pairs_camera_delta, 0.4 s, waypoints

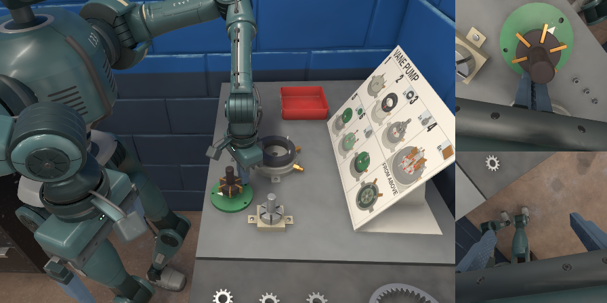R -158 147 440, 6 75 66, -37 63 -69, 110. L 41 67 810, 5 76 65, -44 -57 69, 3. Base. Camera 636, -6 -75 -66

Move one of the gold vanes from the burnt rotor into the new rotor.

L: position x=+9 y=-25 z=-19 grip=-3 | base forward=+0 left=+0 turn_left=+0.0
